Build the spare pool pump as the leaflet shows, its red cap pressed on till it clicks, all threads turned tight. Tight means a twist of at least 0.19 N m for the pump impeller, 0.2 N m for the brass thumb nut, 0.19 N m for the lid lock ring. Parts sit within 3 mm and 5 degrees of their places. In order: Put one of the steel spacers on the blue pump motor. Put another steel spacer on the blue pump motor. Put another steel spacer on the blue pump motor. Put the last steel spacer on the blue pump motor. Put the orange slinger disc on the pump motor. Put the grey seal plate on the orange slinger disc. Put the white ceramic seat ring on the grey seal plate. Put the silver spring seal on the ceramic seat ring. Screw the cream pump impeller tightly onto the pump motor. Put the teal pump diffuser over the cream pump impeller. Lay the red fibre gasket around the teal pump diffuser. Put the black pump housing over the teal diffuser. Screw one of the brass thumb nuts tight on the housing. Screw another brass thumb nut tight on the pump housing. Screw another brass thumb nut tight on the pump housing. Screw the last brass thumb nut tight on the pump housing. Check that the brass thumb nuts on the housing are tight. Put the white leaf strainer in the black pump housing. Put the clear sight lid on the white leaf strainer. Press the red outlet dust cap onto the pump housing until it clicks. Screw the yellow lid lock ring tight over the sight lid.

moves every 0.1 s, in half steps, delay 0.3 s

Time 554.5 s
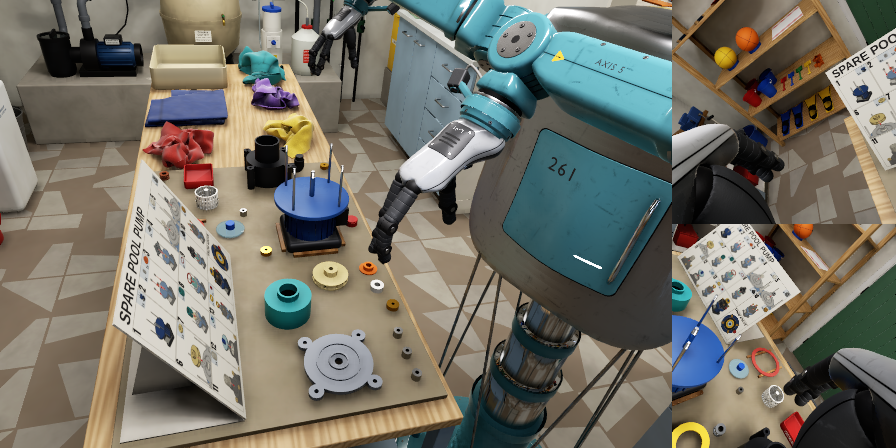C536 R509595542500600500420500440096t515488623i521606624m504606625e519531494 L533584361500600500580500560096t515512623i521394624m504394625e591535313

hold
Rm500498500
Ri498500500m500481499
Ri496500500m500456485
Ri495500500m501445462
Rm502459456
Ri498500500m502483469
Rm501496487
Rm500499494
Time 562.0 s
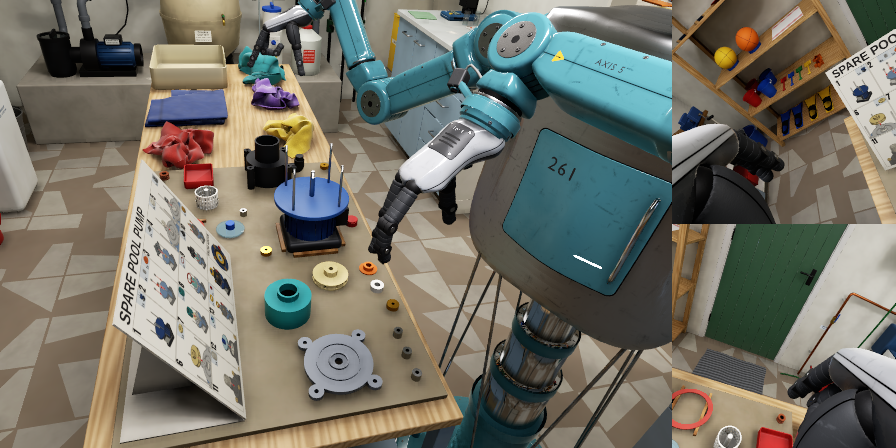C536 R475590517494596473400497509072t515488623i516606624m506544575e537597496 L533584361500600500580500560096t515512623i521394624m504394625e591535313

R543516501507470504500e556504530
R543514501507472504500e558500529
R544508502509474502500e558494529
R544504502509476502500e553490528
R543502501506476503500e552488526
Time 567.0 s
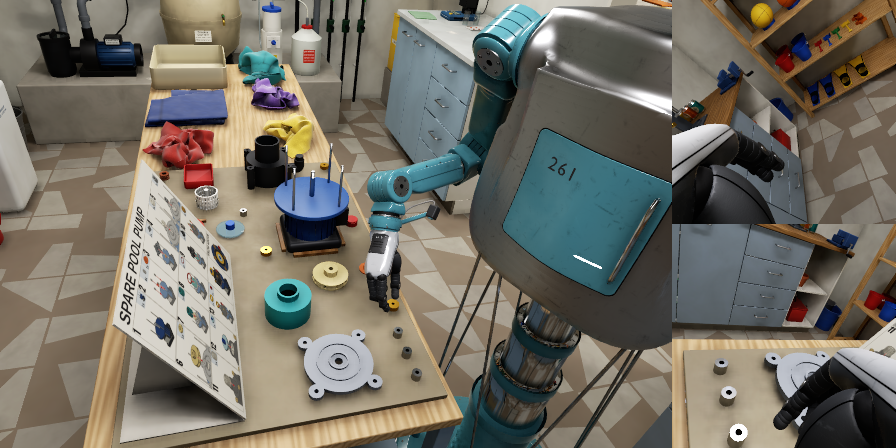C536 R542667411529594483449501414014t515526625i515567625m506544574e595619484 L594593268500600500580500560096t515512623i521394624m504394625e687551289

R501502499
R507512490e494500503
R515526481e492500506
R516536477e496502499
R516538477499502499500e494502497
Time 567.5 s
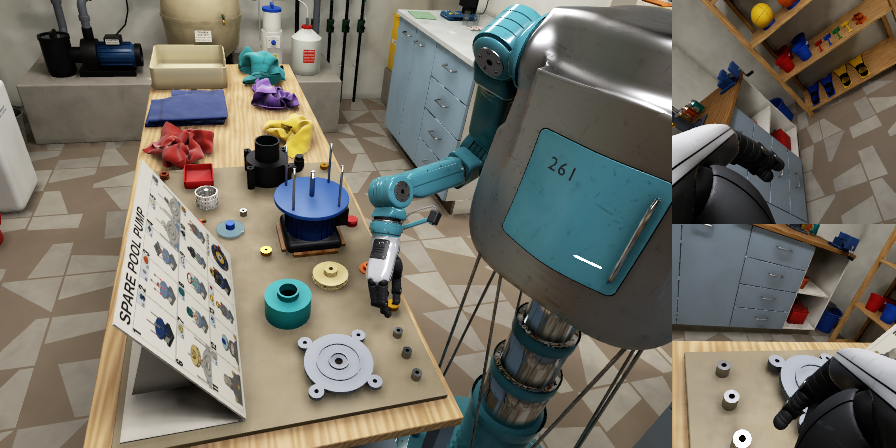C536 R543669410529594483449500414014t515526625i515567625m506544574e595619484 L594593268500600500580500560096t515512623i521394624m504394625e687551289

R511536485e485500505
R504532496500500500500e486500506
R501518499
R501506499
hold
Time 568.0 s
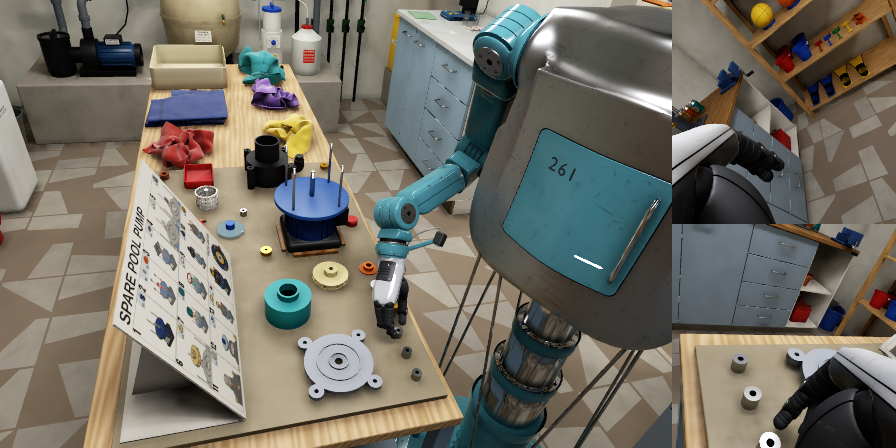C536 R546678405530594482448500414014t515526625i515567625m506544574e592619485 L594592268500600500580500560096t515512623i521394624m504394625e687551289

Rt501504500i500497500
Rt501507500i500495500
Rt500506500i500495500
Rt500505500i500495500
Rt499500500i500495500
Rt500503499i500497499
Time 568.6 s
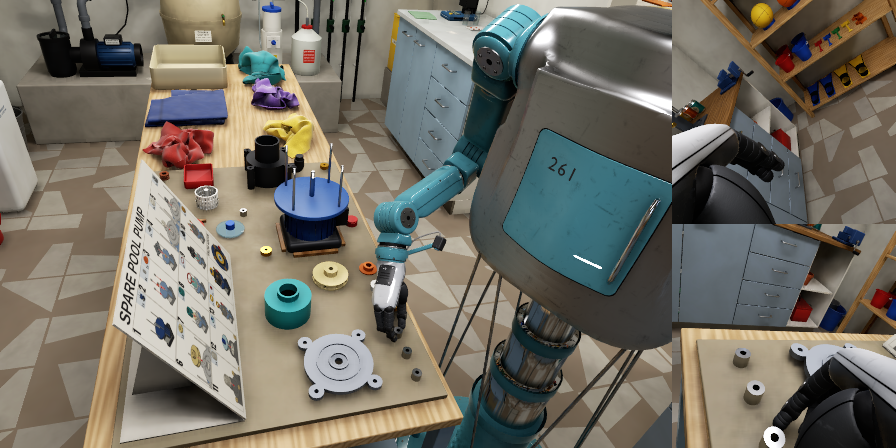C536 R546679405530594482448500414008t515531625i516564626m506544574e592619485 L594592268500600500580500560096t515512623i521394624m504394625e687551289

Rt501508497i501493497m500500498
Rt501512496i501491496m500500497
Rm500500497
Rm500500497
Rm500500497
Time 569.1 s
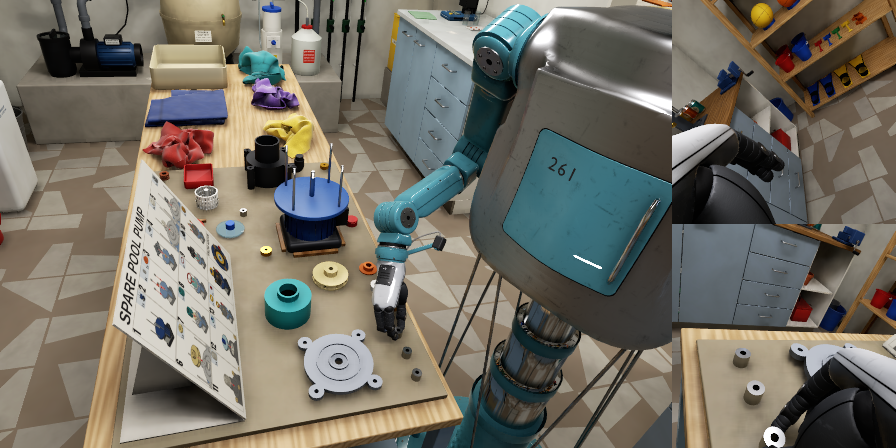C536 R546679405530594482448500414004t515533624i515561625m506544573e592619485 L594593268500600500580500560096t515512623i521394624m504394625e687551289

Rm500500497
hold
R499496501m500500497
R496472504
R489446509
R471422525500504500500m500500497
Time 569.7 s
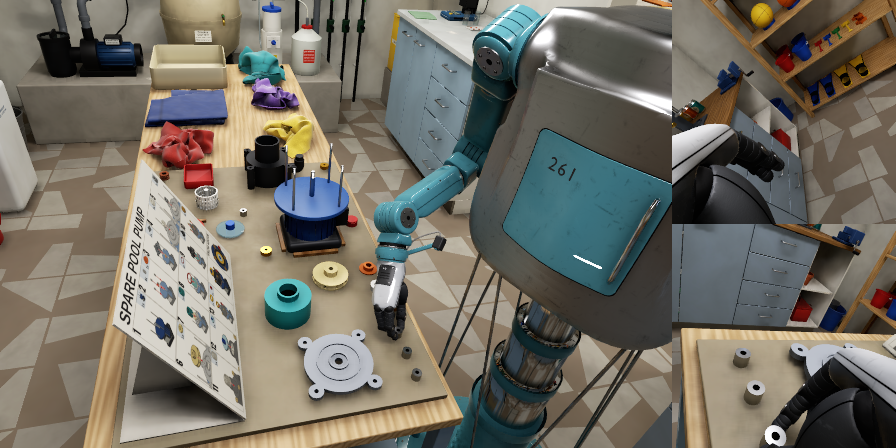C536 R546679405530594482448500414004t515534624i515561625m506544568e592619485 L594593268500600500580500560096t515512623i521394624m504394625e687551289

R454406541500506500500
R445398547500506500500e466484537
R444396549500506500500t500509498i501490498m500501498
R443396550500508500500
R443396550500508497500
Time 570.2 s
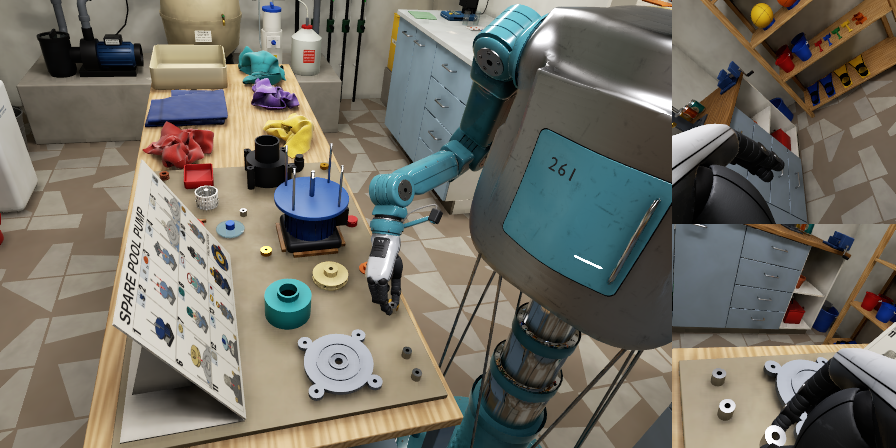C536 R539660412529594481446500416004t516534624i515561625m507544564e587616493 L594592268500600500580500560096t515512623i521394624m504394625e687551289

R443396553500508497500
R441400558500506500500t501510497i502489496e444474528
R441416570500506500500e457472526
R441434587500508500500e473470527
R445458604500508500500e493474526
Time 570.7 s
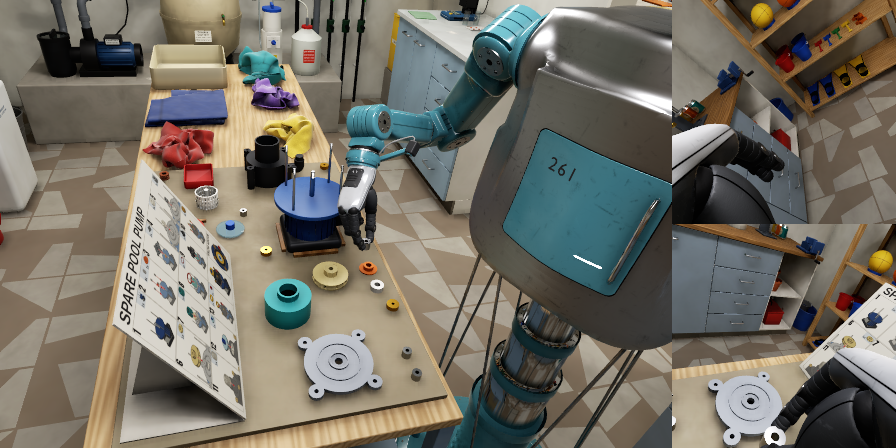C536 R523632426528594479440500420004t515534624i515561626m507545563e573609502 L594593268500600500580500560096t515512623i521394624m504394625e687551289

R451480615501508499500
R462496623501508499500
R474502628500506500500
R488502631501506501500
R498502632503508500500
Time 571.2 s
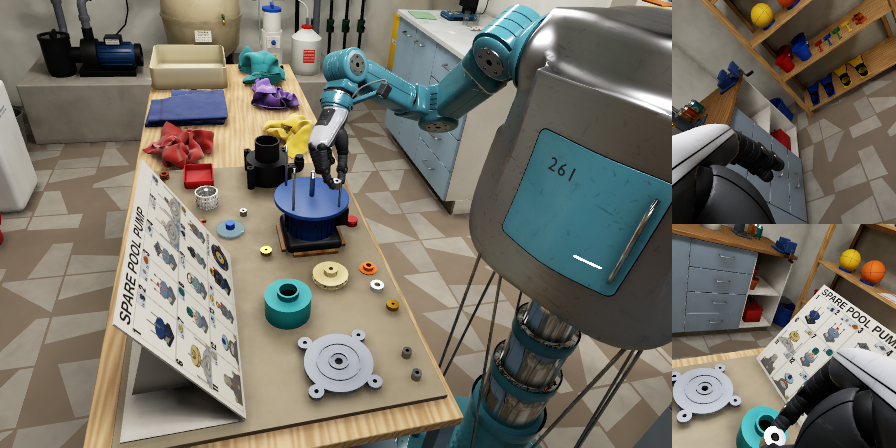C536 R510619449526594477435500424004t515534624i516560625m507545563e570603507 L594593268500600500580500560096t515512623i521394624m504394625e687551289

R505504627501508499500
R509504620501506499500
R508504597503506500500
R507504569
R504504537
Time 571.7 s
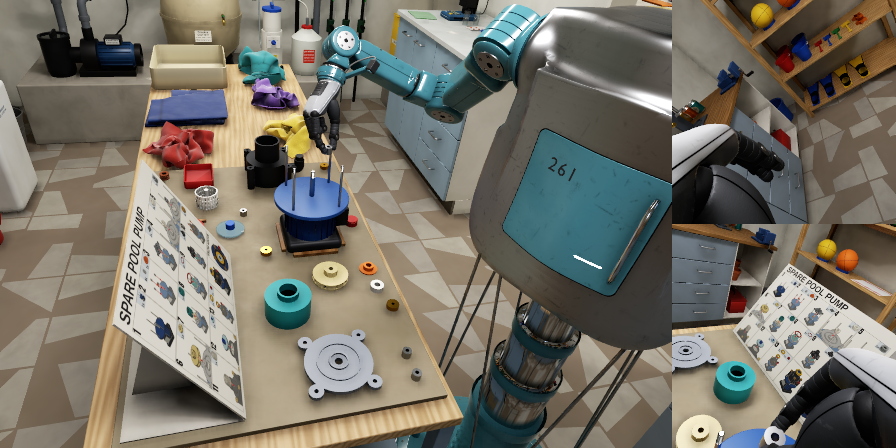C536 R507619486524594475430499429004t515534624i516560625m507545563e577598513 L594592268500600500580500560096t515512623i521394624m504394625e687551289

R502502513501500499500
hold
hold
R501512501503500497500
R503522503505500494500
